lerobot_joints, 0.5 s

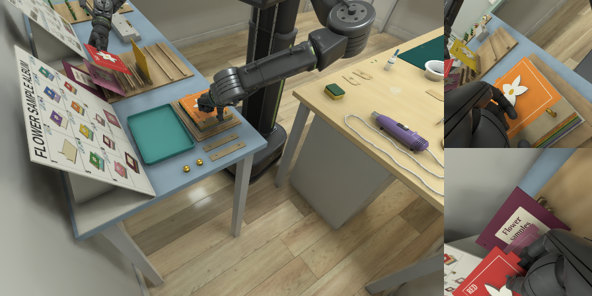R joints 47 60 -64 86 -54 26 -112, 599 -223 931, 27 96 0, 64 -18 -75, 0, tips 13 36 103, 19 44 105, 5 43 105, -9 35 47, -18 35 42. L joints 70 57 -91 89 118 -62 -83, 466 231 846, 0 0 -100, 18 98 0, 17, tips 14 -18 90, 14 -60 92, 5 -37 62, -9 -34 55, -19 -34 49. Torso joints 726. Base. Camera 845 656 1368, -45 -46 -77, -72 69 1
{"right_j1.pos": 47.4, "right_j2.pos": 59.5, "right_j3.pos": -64.3, "right_j4.pos": 85.9, "right_j5.pos": -54.1, "right_j6.pos": 26.2, "right_j7.pos": -111.7, "right_grip.pos": 0, "right_thumb_x.pos": 12.7, "right_thumb_y.pos": 36.0, "right_thumb_z.pos": 103.5, "right_index_x.pos": 18.9, "right_index_y.pos": 44.1, "right_index_z.pos": 104.9, "right_middle_x.pos": 5.3, "right_middle_y.pos": 43.4, "right_middle_z.pos": 104.7, "right_ring_x.pos": -8.7, "right_ring_y.pos": 35.4, "right_ring_z.pos": 47.3, "right_little_x.pos": -18.3, "right_little_y.pos": 35.0, "right_little_z.pos": 42.5, "left_j1.pos": 69.8, "left_j2.pos": 57.3, "left_j3.pos": -91.1, "left_j4.pos": 88.9, "left_j5.pos": 118.2, "left_j6.pos": -61.5, "left_j7.pos": -82.7, "left_grip.pos": 21, "left_thumb_x.pos": 13.7, "left_thumb_y.pos": -18.5, "left_thumb_z.pos": 90.3, "left_index_x.pos": 14.0, "left_index_y.pos": -60.0, "left_index_z.pos": 91.5, "left_middle_x.pos": 5.4, "left_middle_y.pos": -36.5, "left_middle_z.pos": 62.2, "left_ring_x.pos": -8.5, "left_ring_y.pos": -34.2, "left_ring_z.pos": 55.4, "left_little_x.pos": -18.7, "left_little_y.pos": -34.1, "left_little_z.pos": 48.6, "t1.pos": 725.6, "forward.pos": 0.0, "left.pos": 0.0, "turn_left.pos": 0.0}

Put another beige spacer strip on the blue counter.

{"right_j1.pos": 37.3, "right_j2.pos": 59.5, "right_j3.pos": -54.7, "right_j4.pos": 82.4, "right_j5.pos": -48.1, "right_j6.pos": 24.0, "right_j7.pos": -127.7, "right_grip.pos": 0, "right_thumb_x.pos": 16.7, "right_thumb_y.pos": 67.0, "right_thumb_z.pos": 83.5, "right_index_x.pos": 15.7, "right_index_y.pos": 27.9, "right_index_z.pos": 95.9, "right_middle_x.pos": 3.4, "right_middle_y.pos": 26.2, "right_middle_z.pos": 93.9, "right_ring_x.pos": -8.7, "right_ring_y.pos": 36.4, "right_ring_z.pos": 46.3, "right_little_x.pos": -17.7, "right_little_y.pos": 34.2, "right_little_z.pos": 43.1, "left_j1.pos": 69.8, "left_j2.pos": 57.3, "left_j3.pos": -91.1, "left_j4.pos": 88.9, "left_j5.pos": 118.2, "left_j6.pos": -61.5, "left_j7.pos": -82.7, "left_grip.pos": 22, "left_thumb_x.pos": 13.9, "left_thumb_y.pos": -17.9, "left_thumb_z.pos": 90.0, "left_index_x.pos": 14.0, "left_index_y.pos": -60.5, "left_index_z.pos": 92.0, "left_middle_x.pos": 5.4, "left_middle_y.pos": -36.7, "left_middle_z.pos": 61.7, "left_ring_x.pos": -8.6, "left_ring_y.pos": -34.2, "left_ring_z.pos": 55.5, "left_little_x.pos": -18.6, "left_little_y.pos": -34.1, "left_little_z.pos": 48.6, "t1.pos": 725.7, "forward.pos": 0.1, "left.pos": 0.0, "turn_left.pos": 0.0}
